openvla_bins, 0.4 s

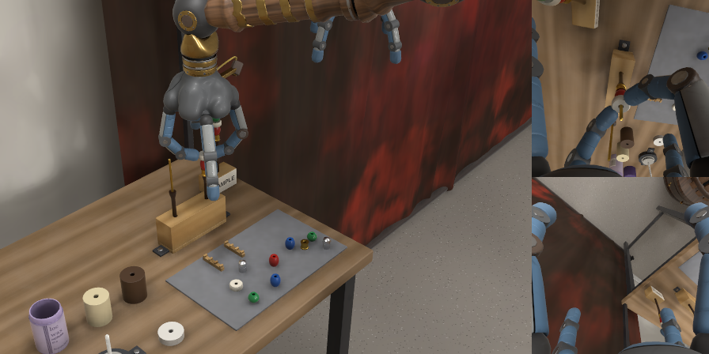R 184 -287 1489, 0 84 55, -73 37 -57, 195, tips 0 -110 179, 109 0 179, 0 109 179, -109 0 179. L -116 -36 1334, -1 84 55, 98 -11 18, 19, tips 0 20 162, 129 0 171, 0 -18 162, -116 0 177. Camera 852, 0 -84 -55

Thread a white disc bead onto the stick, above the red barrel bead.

128 128 128 128 128 128 255 128 128 128 128 128 128 128 128 128 128 128 128 128 128 128 128 128 128 23 128 131 130 128 128 128 128 125 130 128 128 128
